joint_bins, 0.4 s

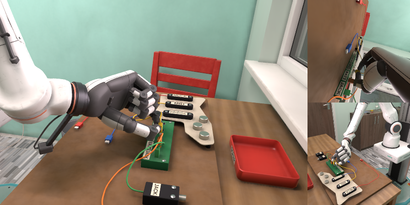R joints 23 24 130 -51 -77 -25, 650 -7 828, 92 4 -39, -1 100 8, 0, tips 25 51 154, 26 80 157, 9 64 89, -14 61 80, -31 59 72. Torso joints 397. Base. Camera 691 -515 1106, -12 91 -40, 99 15 6

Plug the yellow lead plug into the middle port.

127 132 126 129 128 127 0 128 128 128 128 128 128 128 128 128 128 128 128 128 128 128 128 128 128 128
